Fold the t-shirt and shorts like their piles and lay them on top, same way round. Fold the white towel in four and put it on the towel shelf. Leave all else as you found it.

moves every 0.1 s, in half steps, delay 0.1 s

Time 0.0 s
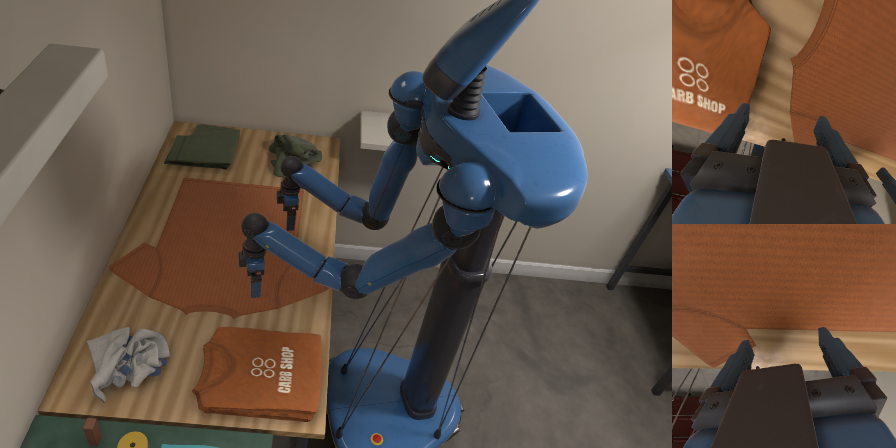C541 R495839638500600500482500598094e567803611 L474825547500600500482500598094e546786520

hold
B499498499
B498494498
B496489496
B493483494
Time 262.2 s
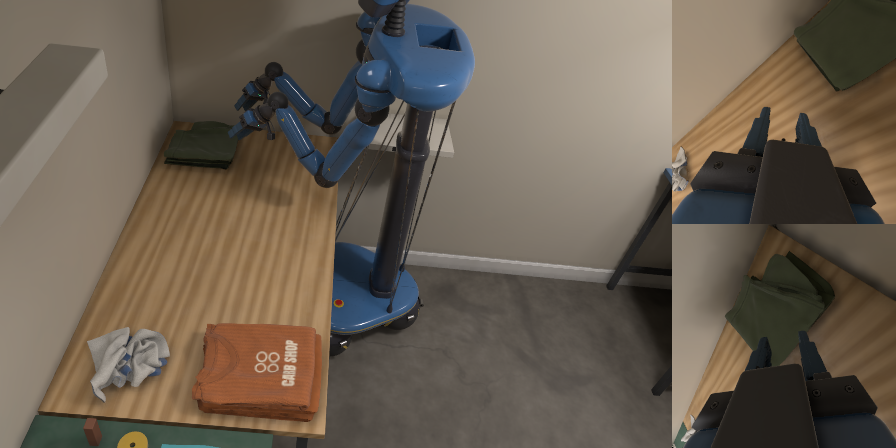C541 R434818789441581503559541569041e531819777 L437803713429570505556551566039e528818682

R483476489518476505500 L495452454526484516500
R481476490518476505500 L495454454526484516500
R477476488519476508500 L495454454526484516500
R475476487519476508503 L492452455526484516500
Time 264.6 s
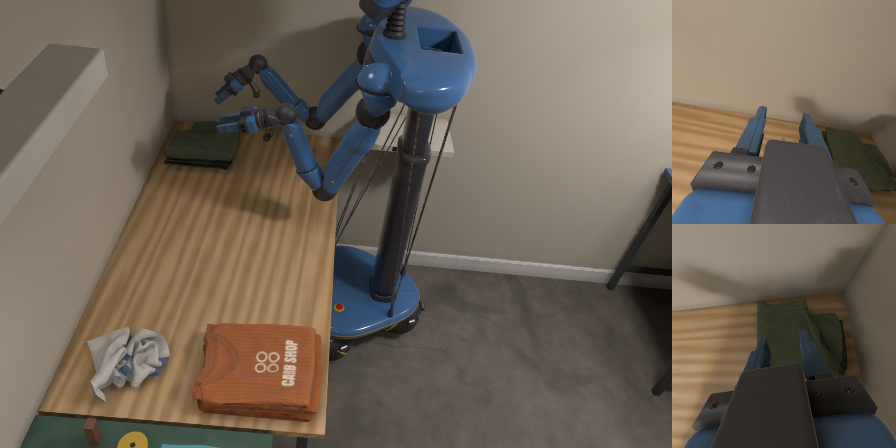C541 R412800772429571497495500600044e514811770 L431765669404528503503500600049e526819663

B495539500
B494543500
B493547500
B493551500
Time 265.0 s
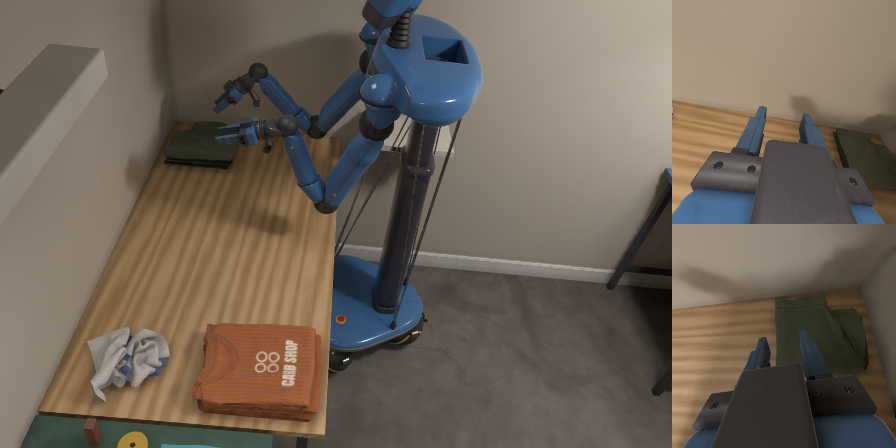C541 R414800754429571497495500600044e516811753 L433765651404528503503500600049e528819646

B493554499
B492556499
B492557500
B492558500
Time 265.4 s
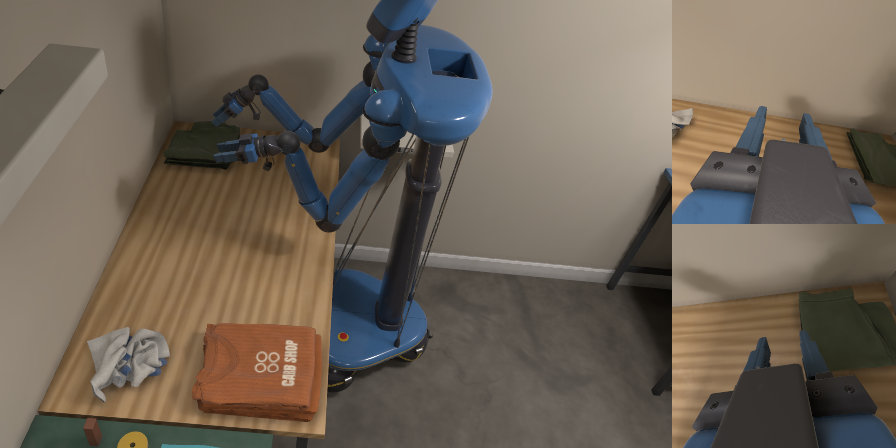C541 R417800729429571497496500600044e519811729 L435765626404528504504500600049e530819622

B492559500
B492559500
B492557500
B492555500
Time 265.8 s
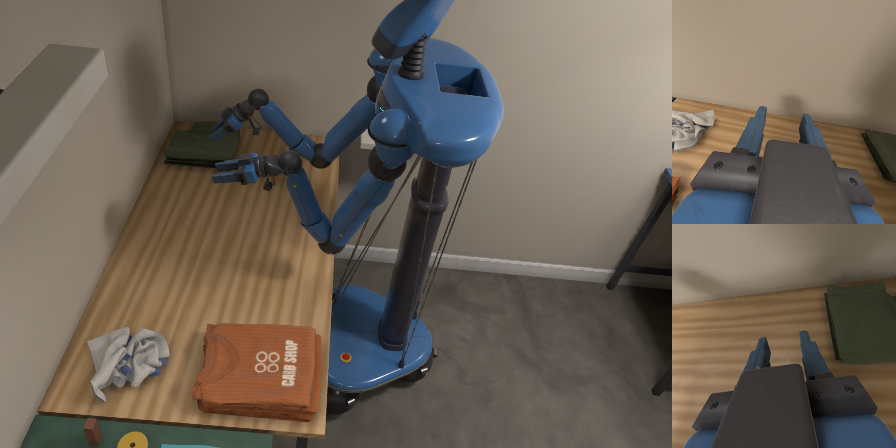C541 R419800703429571497496500600044e521811703 L438765599404528504504500600049e532819595

B493552500
B494549500
B494545500
B494541499
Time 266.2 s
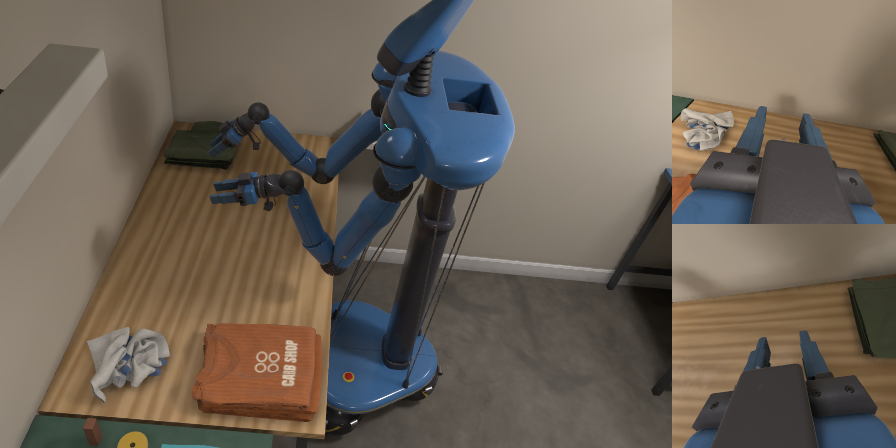C541 R422800677429571497496500600044e524811674 L440765574404528504504500600049e535819567

B495536499
B496531500
B496525500
B497519500
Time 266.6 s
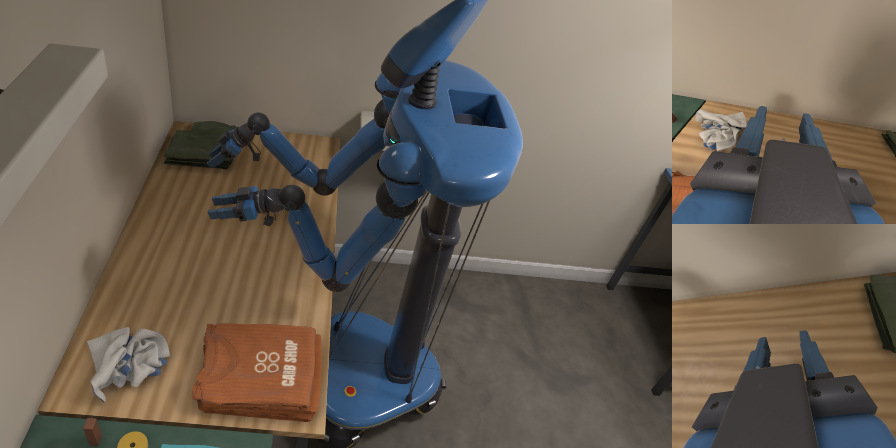C541 R423800663429571497496499600044e525811660 L442765560404528504504500600049e536819552

B498512500
B499506500
B501505503
B504511512
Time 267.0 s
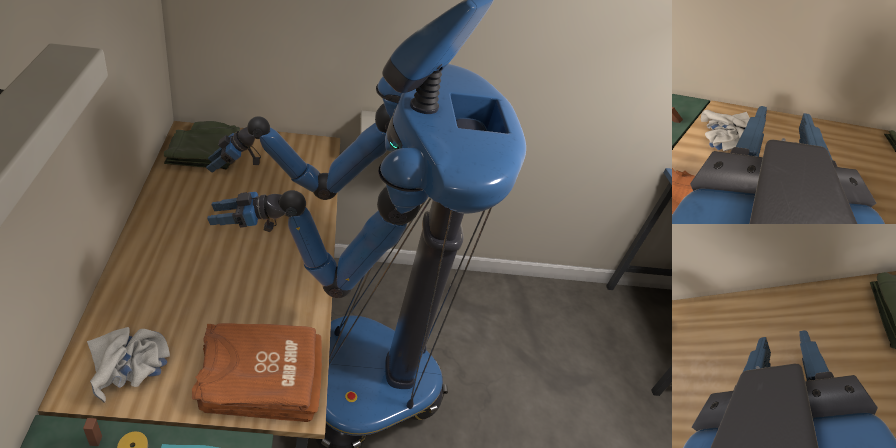C541 R424800659429571497496500600044e526811656 L442765556404528504504500600049e537819549

B508522524
B511533535
B513542544
B514550552
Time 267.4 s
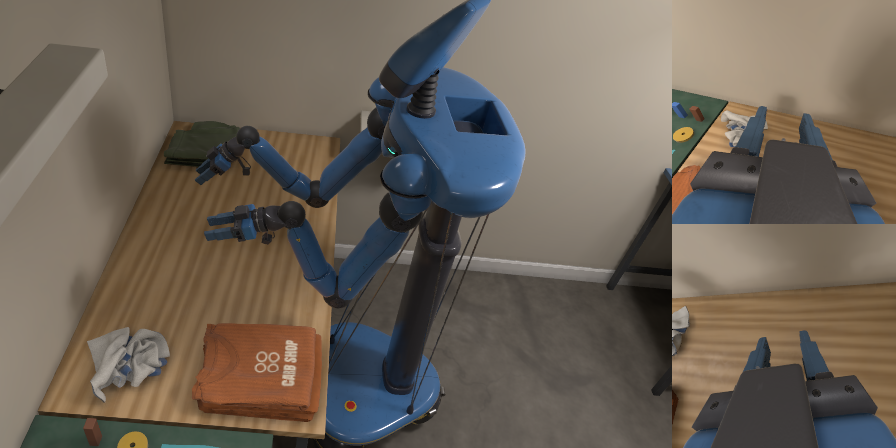C541 R413800629430570489485500599044e515811635 L442765528404528493493500600049e537819530

B516556558
B517559562
B517560565
B516560564
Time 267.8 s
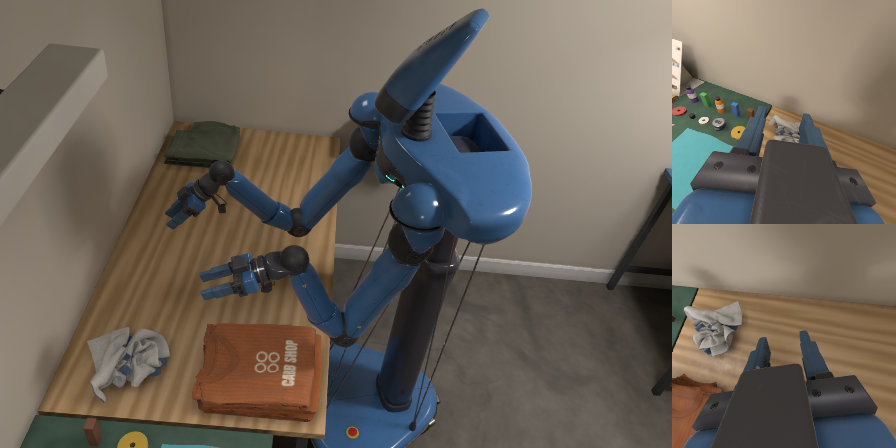C541 R403800568433571477467500594044e501811594 L450765474407528475474500597049e544819495

B516559562
B516554557
B514547550
B511538541
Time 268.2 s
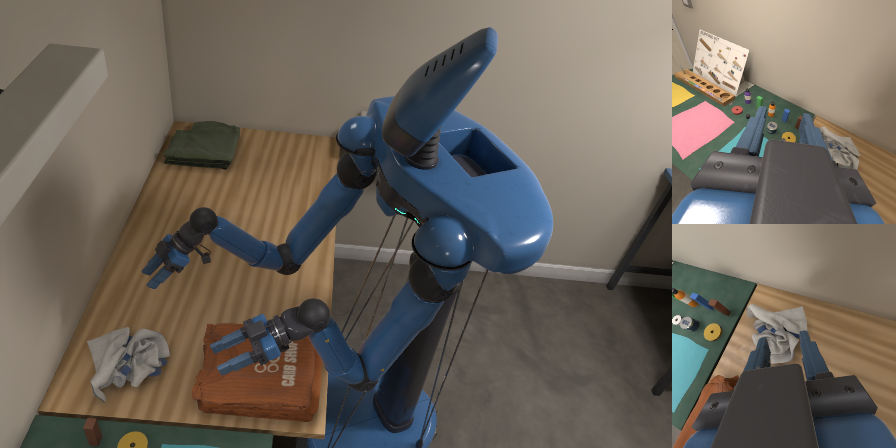C541 R404800515438571467452499588044e497811562 L466766431412528461459499591049e553819470

B509529531
L501494512 B506518521
B503508509
hold
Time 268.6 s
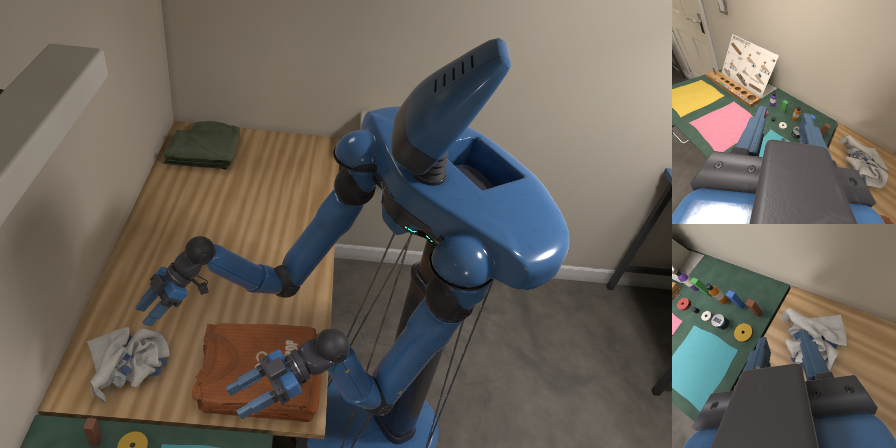C541 R408800488441571462445499583044e497811539 L477766409416528454452499588049e562819453

hold
hold
hold
hold
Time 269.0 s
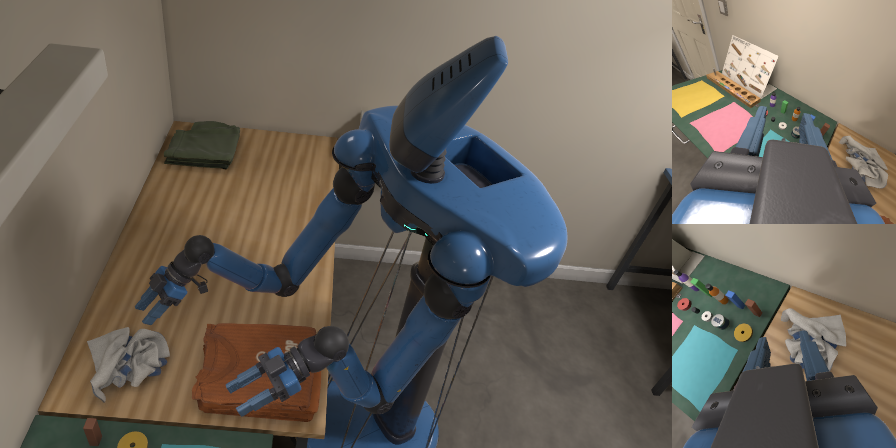C541 R407800490441570461445500583044e496811539 L476765411416528454452500588049e561819453

hold
hold
hold
R475512516502500496500
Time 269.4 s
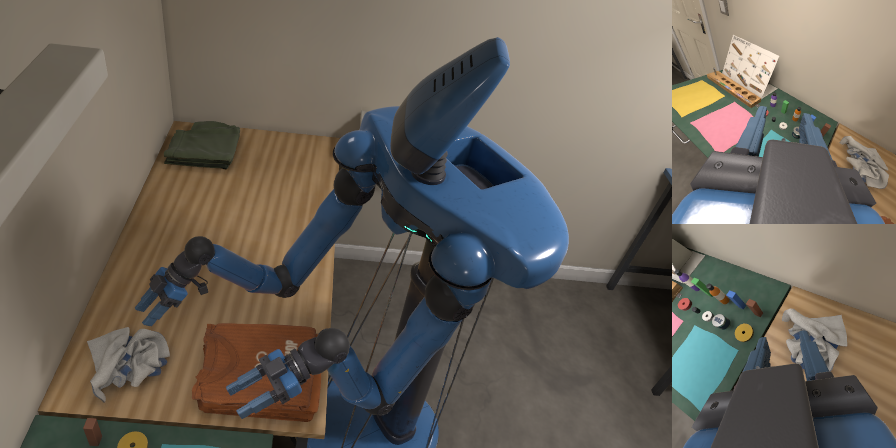C541 R407800489441571461445500583044e496811539 L476765410416528454452500588049e561819453

R450526526504500493500
R442530528505500491500
R443532531506500492500
R445530532506502492500
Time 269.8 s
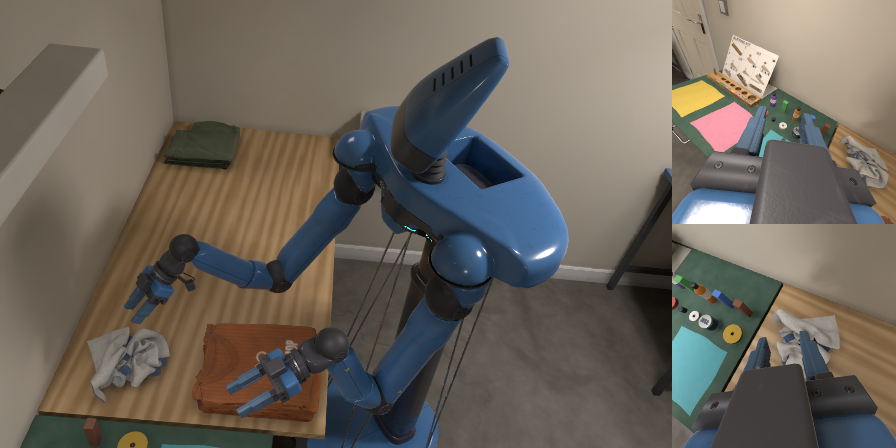C541 R395807496445575464445500583044e489807541 L476765410416528454452500588049e561819453

R446528530504502493500
R446528530504500493500
R446530530506500492500
R443530531506500492500
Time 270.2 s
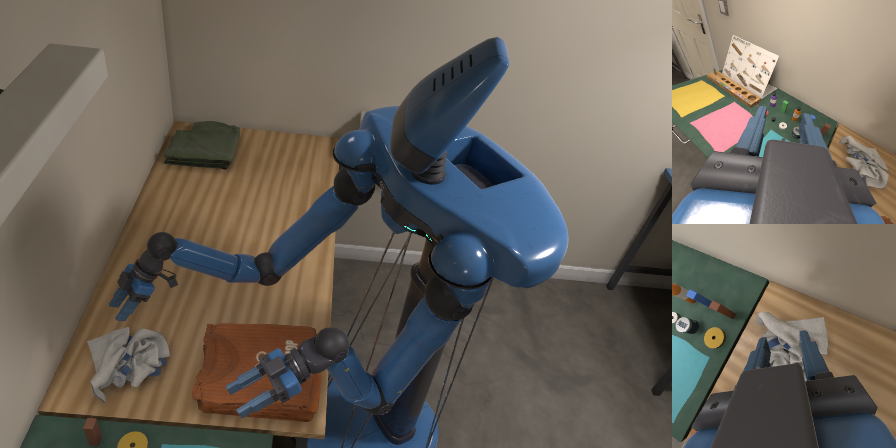C541 R384813502449579467445500584044e483803542 L476765411416528454452500588049e561819453

R443528531504502493500
R445528532505502491500
R446530530506500492500
R444528529506500494500
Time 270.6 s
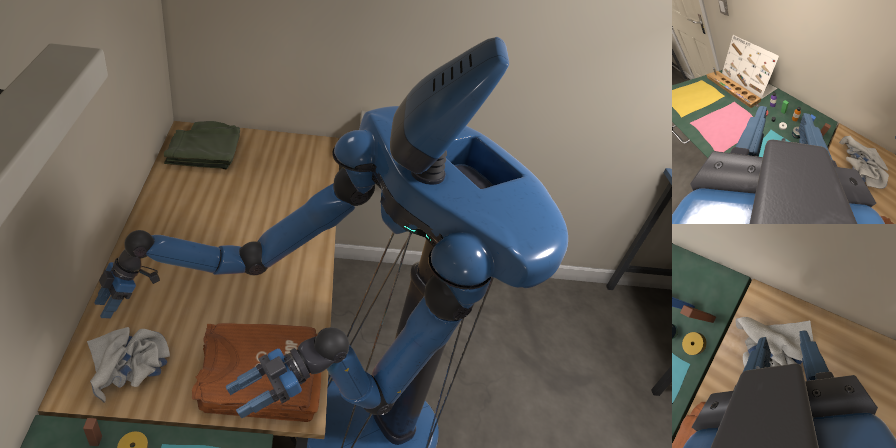C541 R371820508455584470446501584044e474794544 L476765411416528454452500588049e561819453

R447526526506502494500
R468514517
hold
R500500500500500500500
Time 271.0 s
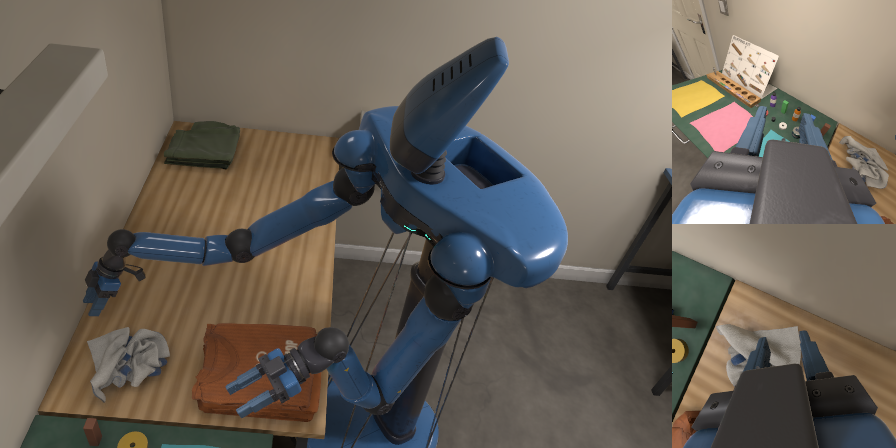C541 R362824513458587473446500584044e465784545 L476765411416528454452500588049e561819453

hold
hold
hold
hold
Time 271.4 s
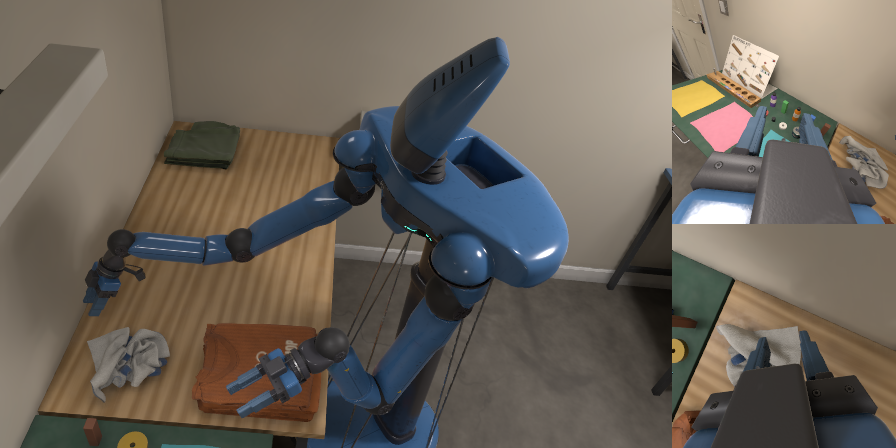C541 R362824513458587473446500584044e465783545 L476765411416528454452500588049e561819453

R501498498
R502498496
hold
hold
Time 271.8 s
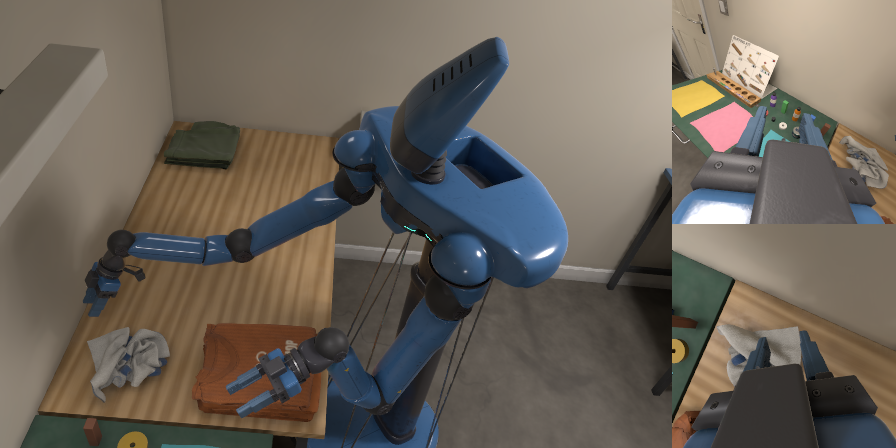C541 R362824513458587473446500584044e465783545 L476765411416528454452500588049e561819453

hold
R500504500 L500502500
R502514501e500514500 L500512500e500514500
R502526501e500530500 L500528500e498530499
R500538500e500540500 L500540500e500540500
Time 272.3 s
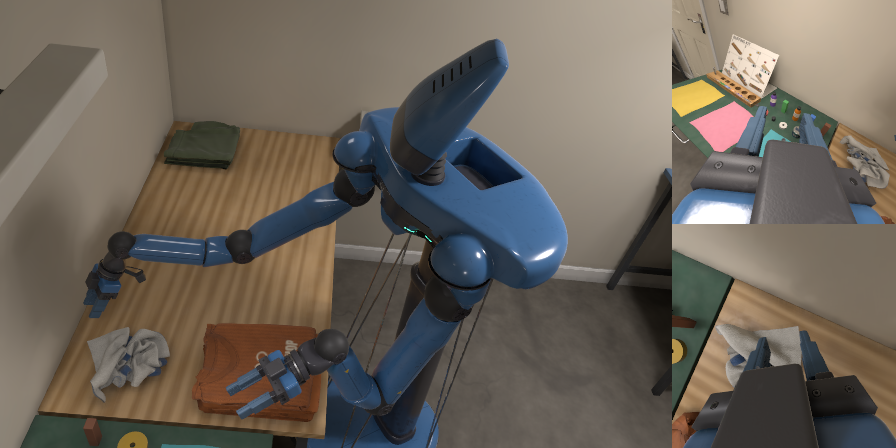C541 R363827513458587473446500584044e465785545 L476767411416528454452500588049e562820453

R498548499e500542500 L500548500e507544504
R500552500e502542501 L500552500e512546504
R502544501e502542501 L502544501e505542503
R502536501e500540500 L502536501e498538499
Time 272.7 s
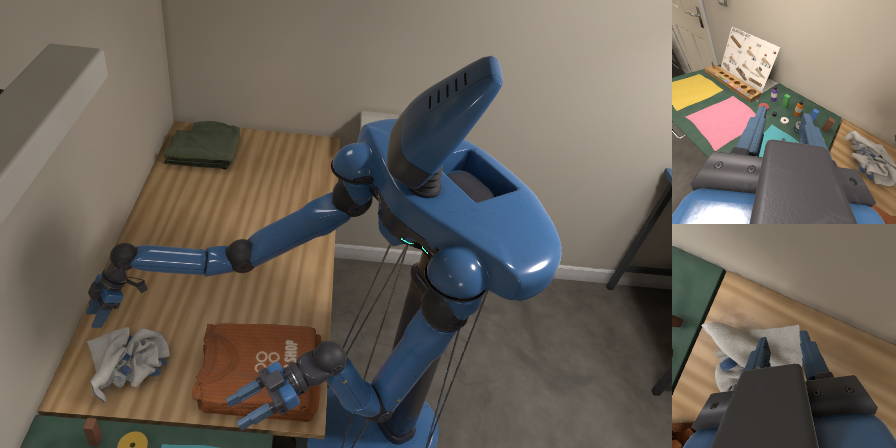C541 R363838513458587473446500584044e465794545 L476779410416528454452500588049e563830454

R500536500e500538500 L500536500e498538499
R500538500e500538500 L500536500e498538499
R500538500e500540500 L500538500e500538500
R500538500e500540500 L500538500e500540500
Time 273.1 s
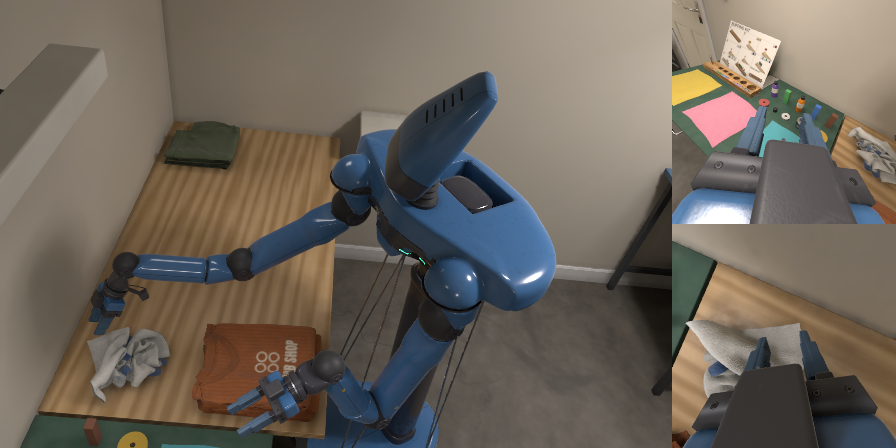C541 R363846513458587473446500584044e465803545 L476787411416528454452500588049e563838454

R500536500e500540500 L502536501e498540499
R500534500e500540500 L502534501e496538498
R500528500e500538500 L500528500e489536494
R500516500e500526500 L500516500e489524494
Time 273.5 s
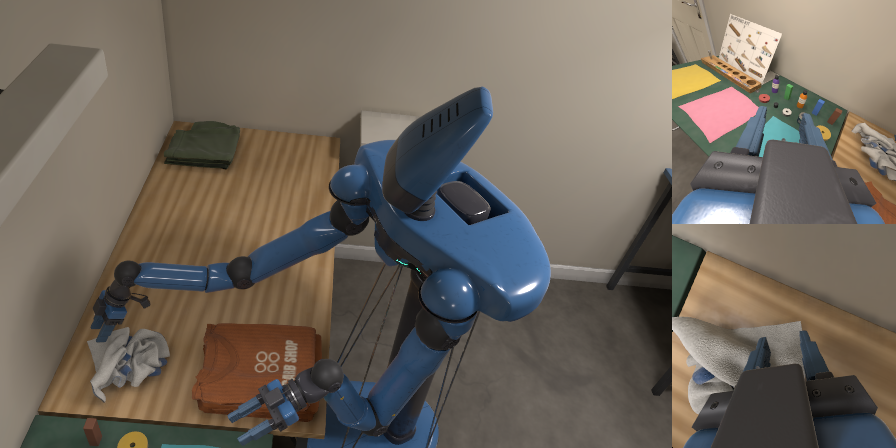C541 R363854513458587473446500584044e465812545 L476795411416528454452500588049e563847453

hold
hold
hold
hold
